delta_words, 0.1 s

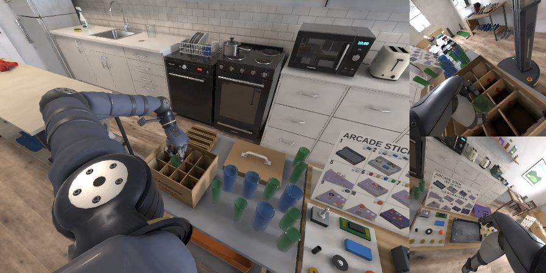R 452 204 -26, 0 100 0, 81 0 58, 96, tips 15 -12 123, 21 106 124, 4 106 125, -13 107 122, -28 104 102. L -122 554 481, -11 99 -11, -75 -1 66, 28, tips 15 -17 124, 15 -77 126, 7 -43 68, -10 -41 60, -22 -40 54. Base. Head 54 42. Camera 1474, 0 67 74, 100 0 0

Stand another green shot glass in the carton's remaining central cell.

R right 0 L right 4 up 37 near 1 ccw 1 open 1t500500500i500500500m500500505r500501505l501501504 B500500500 E500500
